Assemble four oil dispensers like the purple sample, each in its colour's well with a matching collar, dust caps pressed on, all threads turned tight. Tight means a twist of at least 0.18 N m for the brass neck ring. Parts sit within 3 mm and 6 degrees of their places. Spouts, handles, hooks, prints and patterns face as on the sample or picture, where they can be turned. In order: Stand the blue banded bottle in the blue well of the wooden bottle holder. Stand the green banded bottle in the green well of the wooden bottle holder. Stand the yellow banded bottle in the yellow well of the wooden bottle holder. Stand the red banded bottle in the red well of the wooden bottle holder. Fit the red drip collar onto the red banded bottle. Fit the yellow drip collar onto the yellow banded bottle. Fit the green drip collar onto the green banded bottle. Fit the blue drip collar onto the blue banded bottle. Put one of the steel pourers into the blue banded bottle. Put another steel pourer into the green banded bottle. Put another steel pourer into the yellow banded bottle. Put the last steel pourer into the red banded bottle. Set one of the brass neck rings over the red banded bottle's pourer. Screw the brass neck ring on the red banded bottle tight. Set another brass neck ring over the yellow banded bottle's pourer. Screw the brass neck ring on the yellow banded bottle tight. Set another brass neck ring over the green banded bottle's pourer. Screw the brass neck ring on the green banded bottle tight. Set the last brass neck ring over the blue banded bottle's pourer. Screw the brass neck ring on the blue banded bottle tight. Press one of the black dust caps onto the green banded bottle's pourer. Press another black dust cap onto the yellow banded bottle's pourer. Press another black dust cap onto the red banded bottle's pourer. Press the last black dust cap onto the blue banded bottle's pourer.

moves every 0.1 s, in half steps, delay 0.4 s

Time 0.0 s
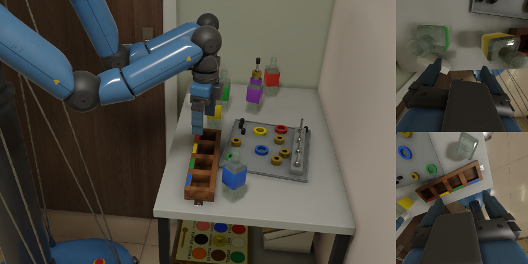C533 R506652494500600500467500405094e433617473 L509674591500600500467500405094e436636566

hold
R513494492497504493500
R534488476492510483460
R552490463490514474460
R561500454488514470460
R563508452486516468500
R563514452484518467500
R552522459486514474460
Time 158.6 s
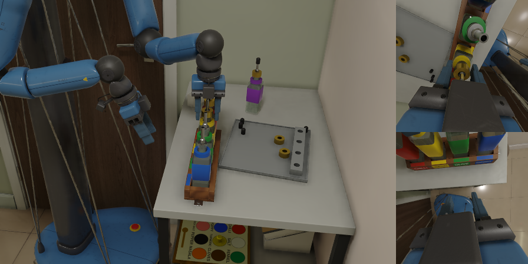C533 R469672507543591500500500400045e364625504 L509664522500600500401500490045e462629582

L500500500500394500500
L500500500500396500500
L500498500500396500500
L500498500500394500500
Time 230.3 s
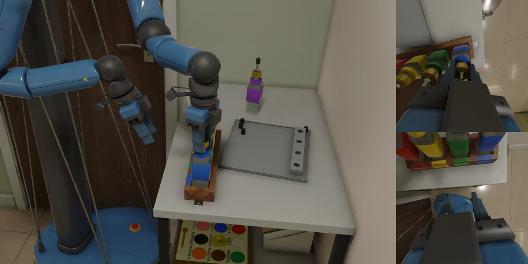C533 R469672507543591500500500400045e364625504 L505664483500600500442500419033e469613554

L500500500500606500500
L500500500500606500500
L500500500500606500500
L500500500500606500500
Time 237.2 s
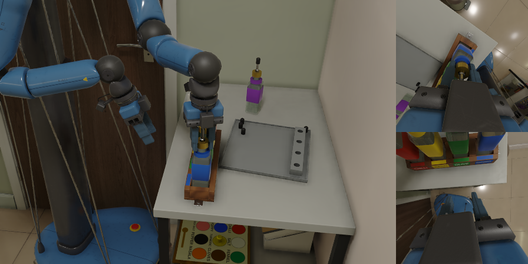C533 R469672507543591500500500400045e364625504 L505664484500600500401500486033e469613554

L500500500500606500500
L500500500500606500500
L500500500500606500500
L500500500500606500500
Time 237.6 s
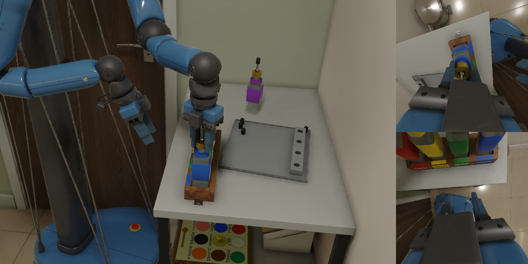C533 R469672507543591500500500400045e364625504 L505664484500600500422500562033e469613554

L500500500500606500500
L500500500500604500500
L500500500500598500513
L500500500500560500500
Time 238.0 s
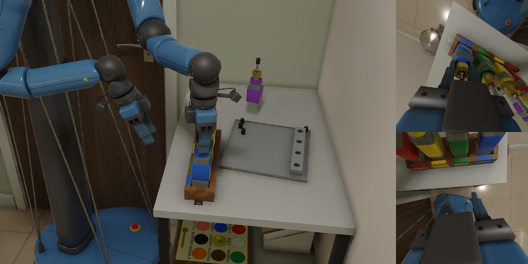C533 R469672507543591500500500400045e364625504 L505664483500600500492500600033e469613554

L500498500500520500500
hold
hold
L500500502
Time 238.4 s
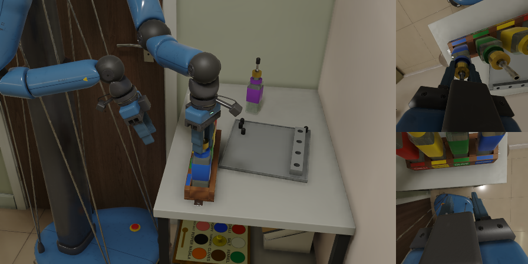C533 R469672507543591500500500400045e364625504 L505664483500600500565500576033e469613554

hold
hold
hold
L500500500498456500500
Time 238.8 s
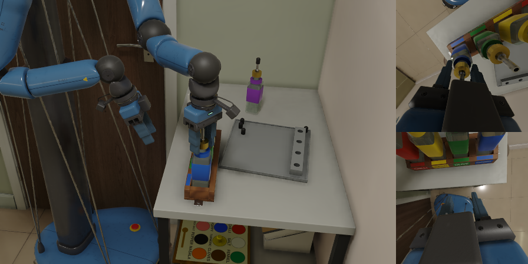C533 R469672507543591500500500400045e364625504 L505664483500600500572500570046e469613554

L500500500498410500500
L500498500500396500500
L500498500500394500500
L500498500500394500500
L500500500500394500500
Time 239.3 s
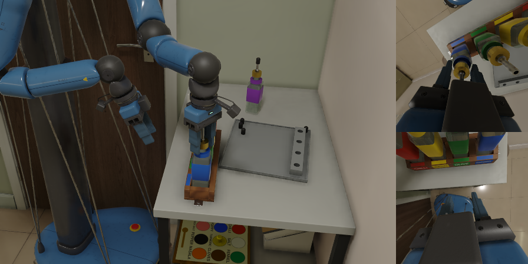C533 R469672507543591500500500400045e364625504 L505664484500600500561500579046e469613554

L500500500500396500500
L498498500500396500500
L498498500500394500500
L500498500500394500500
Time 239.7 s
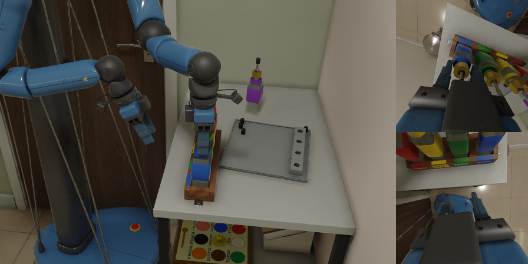C533 R469672507543591500500500400045e364625504 L505664484500600500485500599046e469613554

L500500500500394500500
L500500500500394500500
L500498500500396500500
L500498500500396500500
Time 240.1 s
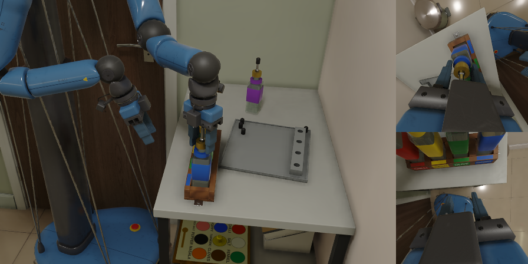C533 R469672507543591500500500400045e364625504 L505664483500600500418500557046e469613554

L500500500498394500500
L500500502498394500500
L500500502500396502500
L500498500500394502500
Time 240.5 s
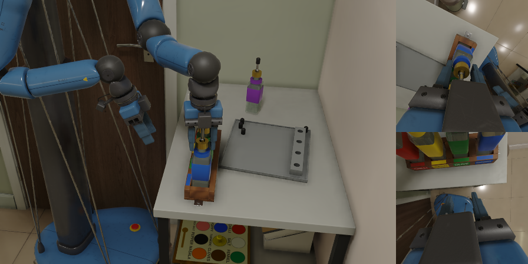C533 R469672507543591500500500400045e364625504 L505664483500600500402500479046e469613554

L500498500500394500500
L500500500500396500500
L500500500500394500500
L500498500500394500500
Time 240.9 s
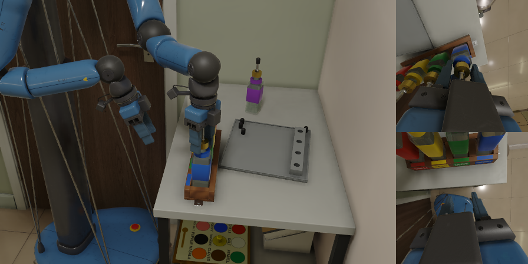C533 R469672507543591500500500400045e364625504 L505664484500600500447500415046e469613554

L500498500500396500500
L500498500500396500500
L500500500500394500500
L500500500500394500475
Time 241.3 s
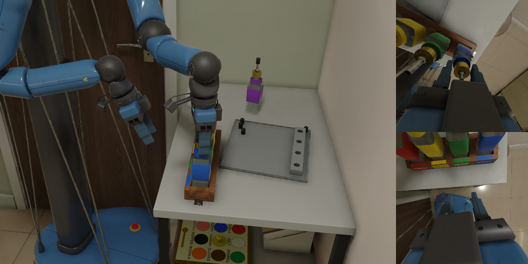C533 R469672507543591500500500400045e364625504 L505664484500600500526500403046e469613554

L500498500500394500500
L500498500500402500500
L500500500500440500500
L500500500500488500500
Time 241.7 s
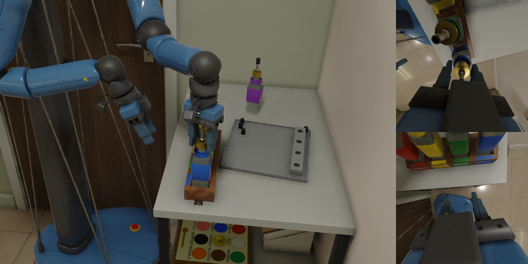C533 R469672507543591500500500400045e364625504 L505664484500600500588500452046e469613554

L500500502500542500500
L500500500500584500500
L500500500500600500500
L500500500500602500500
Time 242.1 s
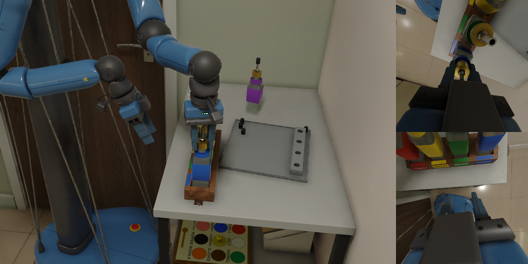C533 R469672507543591500500500400045e364625504 L505664483500600500599500517032e469613554

L500500500500602500500
L500500500500604500500
L500500500500604500500
L500500500500602500500
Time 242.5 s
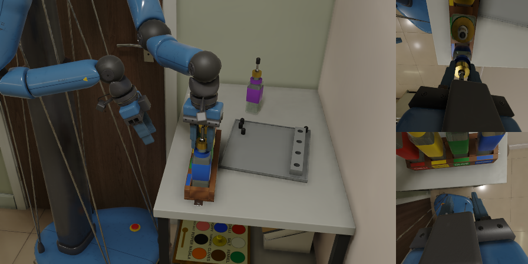C533 R469672507543591500500500400045e364625504 L505664483500600500594500466032e469613554

L500500500500602500500
L500500500500604500500
L500500500500604500500
L500500500500604500500
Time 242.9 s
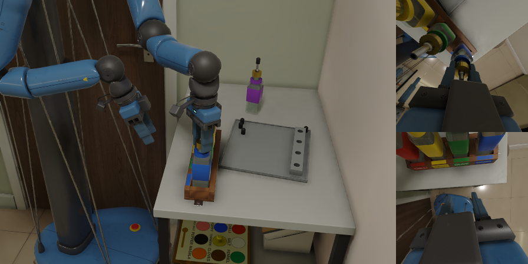C533 R469672507543591500500500400045e364625504 L505664484500600500541500409032e469613554

L500500500500602500500
L500500502500606500500
L500500502500606500500
L500500502500598500500
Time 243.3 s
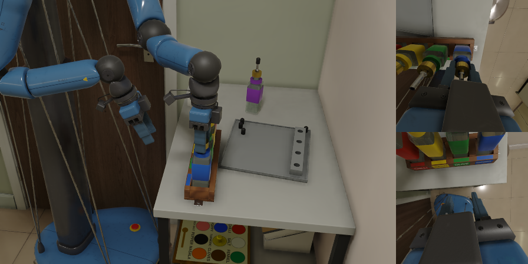C533 R469672507543591500500500400045e364625504 L505664483500600500464500407032e469613554

L500500500500562500500
hold
L500500500500504500500
hold
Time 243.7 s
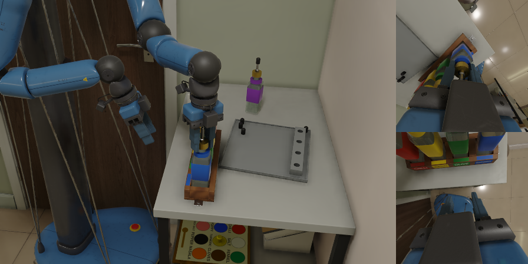C533 R469672507543591500499500400045e364625504 L505664483500600500409500459034e469613554

L500500500500504500500
L500500500500520500500
L500500500500534500500
L500500502500528500500
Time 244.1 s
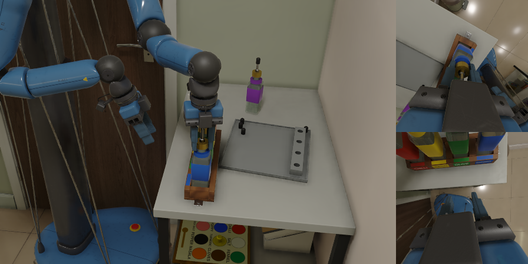C533 R469672507543591500500500400045e364625504 L505664483500600500401500485032e469613554

hold
hold
L502500500500504500512
hold
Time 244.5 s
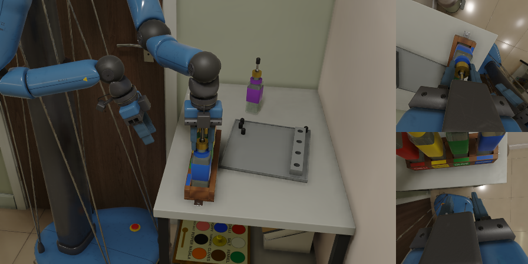C533 R469672507543591500500500400045e364625504 L505664483500600500400500499033e469613554

hold
hold
L500500500
hold
hold
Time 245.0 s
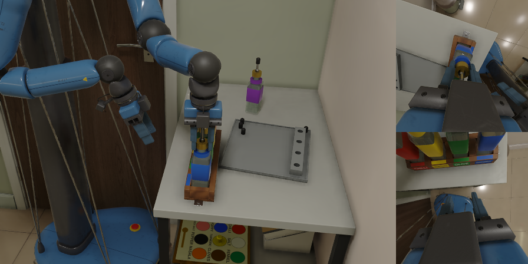C533 R469672507543590500500500400045e364625504 L505664483500600500400500502035e469613554

hold
hold
L500468500494496499500
L502432498486492500500
L507408497480488499500
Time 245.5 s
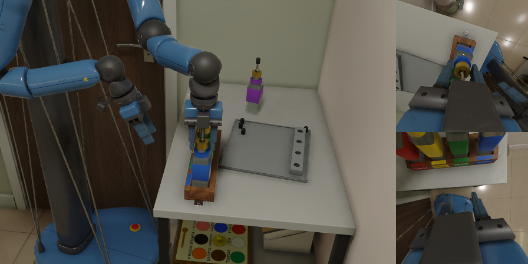C533 R469672507542591500500500400045e364625504 L505664483500600500400500503045e469613554

L512400498478488499500
L526406502478490501500
L542426506480490499500
L555470514482490497500
